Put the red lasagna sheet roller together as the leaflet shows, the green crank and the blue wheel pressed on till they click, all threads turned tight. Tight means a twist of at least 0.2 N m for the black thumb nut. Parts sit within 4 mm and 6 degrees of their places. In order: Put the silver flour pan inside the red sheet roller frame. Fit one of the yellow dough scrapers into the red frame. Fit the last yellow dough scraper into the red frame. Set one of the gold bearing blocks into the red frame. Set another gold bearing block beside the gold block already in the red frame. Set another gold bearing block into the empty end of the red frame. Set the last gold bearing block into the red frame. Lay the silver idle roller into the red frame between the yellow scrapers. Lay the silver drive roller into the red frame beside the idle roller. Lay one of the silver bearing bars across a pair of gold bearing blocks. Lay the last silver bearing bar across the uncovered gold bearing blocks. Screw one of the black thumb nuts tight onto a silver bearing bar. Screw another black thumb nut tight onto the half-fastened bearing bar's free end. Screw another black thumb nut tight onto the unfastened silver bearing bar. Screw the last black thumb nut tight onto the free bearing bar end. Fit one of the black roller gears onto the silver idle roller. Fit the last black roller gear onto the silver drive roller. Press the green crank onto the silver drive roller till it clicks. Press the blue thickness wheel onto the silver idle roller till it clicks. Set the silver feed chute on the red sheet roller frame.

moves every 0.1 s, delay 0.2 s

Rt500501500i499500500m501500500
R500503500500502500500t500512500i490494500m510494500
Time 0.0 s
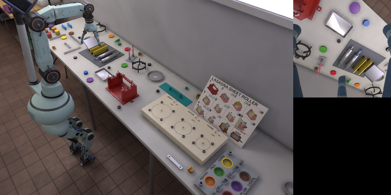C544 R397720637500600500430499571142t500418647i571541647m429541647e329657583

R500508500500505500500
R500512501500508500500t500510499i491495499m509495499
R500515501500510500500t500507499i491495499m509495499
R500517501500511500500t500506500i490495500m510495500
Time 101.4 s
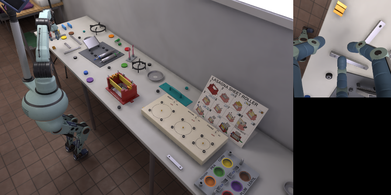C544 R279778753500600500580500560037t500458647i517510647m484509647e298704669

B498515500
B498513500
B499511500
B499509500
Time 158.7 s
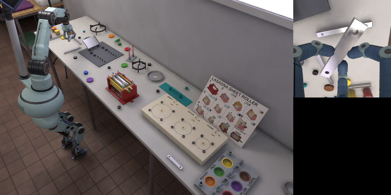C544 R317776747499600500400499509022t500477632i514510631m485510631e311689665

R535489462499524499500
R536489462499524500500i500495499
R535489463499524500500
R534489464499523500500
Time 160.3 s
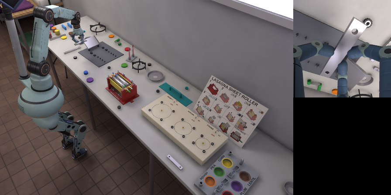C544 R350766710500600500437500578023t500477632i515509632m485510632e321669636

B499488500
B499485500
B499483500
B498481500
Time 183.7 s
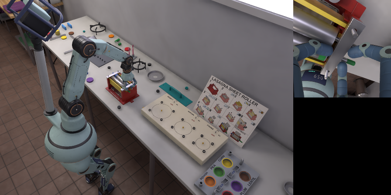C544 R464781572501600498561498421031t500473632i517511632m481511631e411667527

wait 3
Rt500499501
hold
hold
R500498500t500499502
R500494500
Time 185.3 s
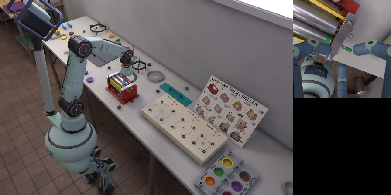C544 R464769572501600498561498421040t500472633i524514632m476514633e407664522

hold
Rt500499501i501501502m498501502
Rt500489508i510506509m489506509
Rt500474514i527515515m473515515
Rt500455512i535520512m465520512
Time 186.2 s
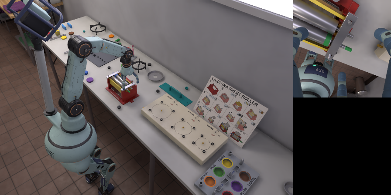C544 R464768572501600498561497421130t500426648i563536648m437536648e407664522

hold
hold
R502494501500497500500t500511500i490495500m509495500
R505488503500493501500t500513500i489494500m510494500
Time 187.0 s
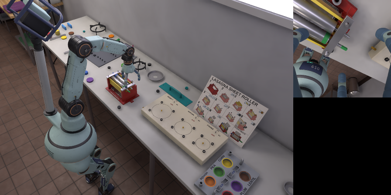C544 R467764573501600498570498428122t500432647i560535647m440535647e407664522

R525494509500486500500t500506500i490494500m510494500
R526496509501486501500t500507500i490494500m510494500
R526498509500486501500t500508500i490494500m510494500
R526499510500485500500t500508500i490494500m510494500
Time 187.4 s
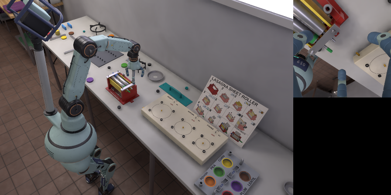C544 R477760577501600498583498445098t500439647i547527647m452527647e413667526

R525499511500485500500t500508500i490494500m510494500
R525499510500486500500t500508500i489494500m511494500
R525500510501486500500t500509500i489494500m511494500
R525501510501486500500t500512500i495497500m506497500
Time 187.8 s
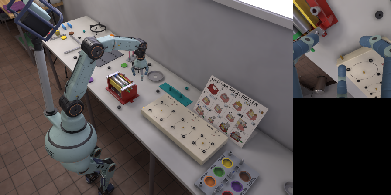C544 R488759581500600498593499464073t500449647i535520647m464520647e421673531

R525502510500486500500t500512500i495497500m505497500
R526504510500486500500t500512500m504498500
R525506509500486500500t500501499i497498499m503498499
R524507509500486500500t500504499i492496498m508495498
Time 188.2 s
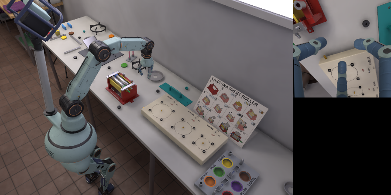C544 R500760586500600498599500486051t500463647i527516647m473516647e430680536

R524509509501486500500t500502500i498499500m502499500
R523511509501486500500t500506500i496498499m505497499
R521514508500486499500t500503501i503502501m497502501
R519518507500485499500
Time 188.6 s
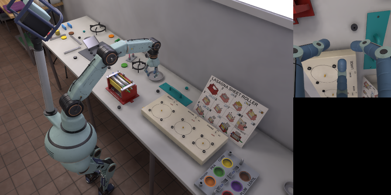C544 R510763589499600499600501507040t500468646i522513646m478513646e439690540

R516521506501485500500t500501500
R513523505501486500500
R509525503500486500500
R505526502500486500500
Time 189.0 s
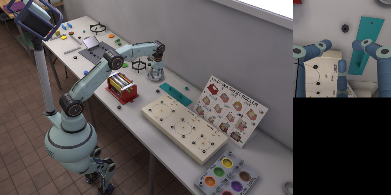C544 R518771592500600499596500529041t500471647i524514647m476514647e446701544

R503526502500486500500
R501527501500486500500
R500526500501486500500
R500523500501488500500
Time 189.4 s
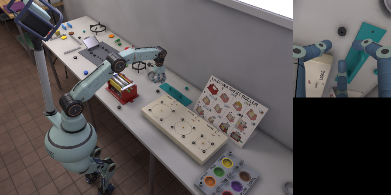C544 R521783593500600499587501549042t500471646i525515647m475514647e449707546

R500521500500492500500
R500518500500496500500
R499515500500498500500
R499511500
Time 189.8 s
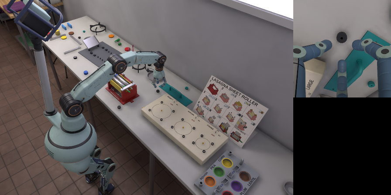C544 R521793593500600500579500562042t500471646i525515647m475514647e450710546

R500506500
hold
hold
hold
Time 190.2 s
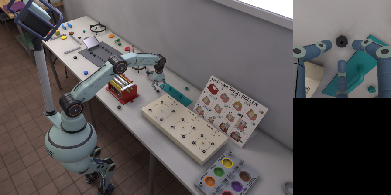C544 R521797593500600500578500563042t500471646i525515647m475514647e451711547

R500504499
R499509499
R499515500501499499500
R500519500
R500517500500500500500
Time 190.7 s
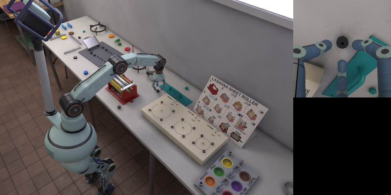C544 R520799593500600500578500563042t500471646i525515647m475514647e451712547

R500513500
R500507500
hold
hold
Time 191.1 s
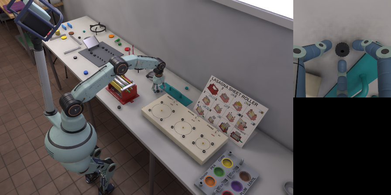C544 R520806593500600500578500563042t500471646i525515647m475514647e452714548

Rt500505500i496497500m505497500
hold
Rt500505500i496497500m505497500
Rt500505500i495498500m505497500
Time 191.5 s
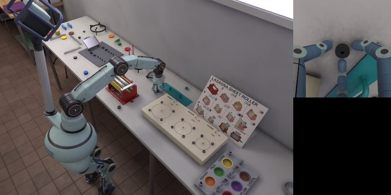C544 R520807593500600500578500563037t500474646i523513647m477513647e452714548

Rt500505500i495498500m505497500
Rt500505500i495497500m505497500
Rt500505500i495497500m505497500
Rt500502499i496498498m504498498
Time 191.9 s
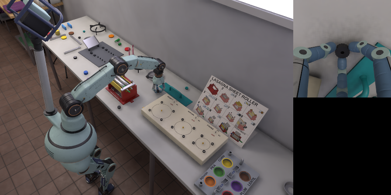C544 R520807593500600500578500563025t500480647i518511647m483510647e452714548

Rt500505497i492496495m508495495
Rt500506497i491495495m509495495
Rt500506497
hold
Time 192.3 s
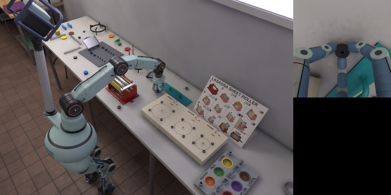C544 R520807593500600500578500563022t500481646i517510646m484509647e452714548

hold
R500484500500499500500i492496497m508495496
R500468500500495500500
R497462501500483500500
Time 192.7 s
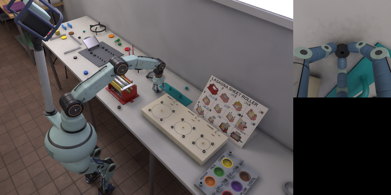C544 R520806593500600500577500563022t500481646i517510646m484509647e452714548

R494464502500471500500
R489466504499466500500
R484468505499465500500
R479472507500466500500
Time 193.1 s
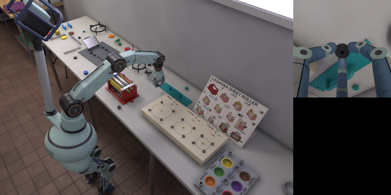C544 R518790593501600501554499584022t500481646i517510647m484509647e449707546

R476475508500466501500
R472478509499465501500
R470481509499465500500
R469485509500465500500
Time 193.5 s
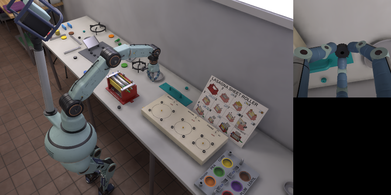C544 R509778597500600500504500600022t500481646i517510647m484509647e442697545

R468487510500465501500
R467488511499465501500
R467490511499466500500
R467491510500466500500
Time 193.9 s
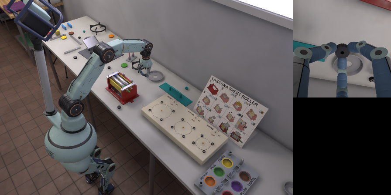C544 R495771601500600500452500588022t500481646i517510647m484509647e433688545

R466491510500465501500
R466491510500465501500
R467492510500466500500
R466491511500466500500
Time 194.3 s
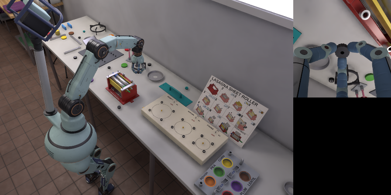C544 R480767606500600500415500552022t500481646i517510647m484509647e425682544

R466491511499466501500
R466492510499465501500
R466493510500465500500
R466493511500465500500
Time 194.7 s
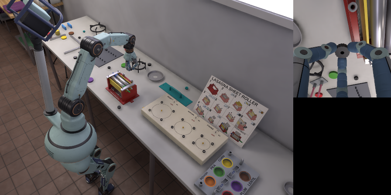C544 R465763611500600500400500502022t500481646i517510647m484509647e417677543

R466494511500465501500
R466497511500465501500
R467501510500467501500
R477510506500476500500
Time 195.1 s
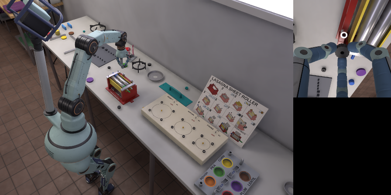C544 R450761616500600500413500451022t500481646i517510647m484509647e411674543

R488518503500485500500
R496514501500493501500
hold
R500500500
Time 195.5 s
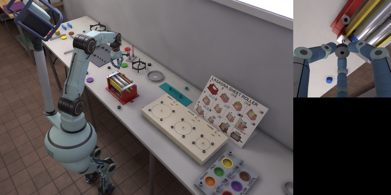C544 R441766618500600500433500425022t500481646i517510647m484509647e407673544

hold
R500501500i491497496m507494496
R499504499
R498507498
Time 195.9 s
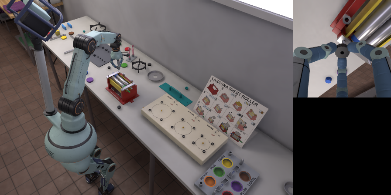C544 R441766618500600500434500425022t500481646i517510647m484509647e408674544

R498507498
R499505499
R499504500i493495497m508496496
R499504500
